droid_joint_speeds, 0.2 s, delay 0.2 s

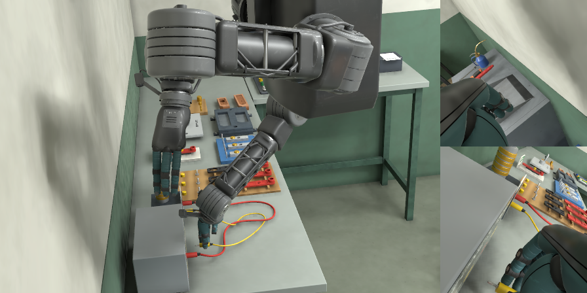R joints -23 12 -27 92 -31 -89 140, 224 -260 50, 10 -2 -99, -18 -98 0, 6, tips 15 35 124, 24 56 126, 7 57 125, -10 36 63. L joints 110 25 -113 132 -93 98 -2, 352 102 481, 7 -13 -99, -31 -94 11, 96, tips 15 12 123, 21 -106 124, 4 -106 125, -13 -107 122. Torso joints 666. Base. Camera 464 1209 1050, -19 -89 -42, -97 24 -7

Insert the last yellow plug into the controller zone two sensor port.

[0.14, 0.06, -0.05, -0.07, 0.13, -0.05, 0.01, 1.00, 0.000, 0.000, 0.000, 0.000, 0.000, 0.000, 0.000, 0.000, 0.000, 0.000, 0.000, 0.000, 0.00, 0.00, 0.00, 0.00, 0.00, 0.00, 0.00, 0.00, 0.000, 0.000, 0.000, 0.000, 0.000, 0.000, 0.000, 0.000, 0.000, 0.000, 0.000, 0.000, 0.001, 0.000, 0.000, 0.00]
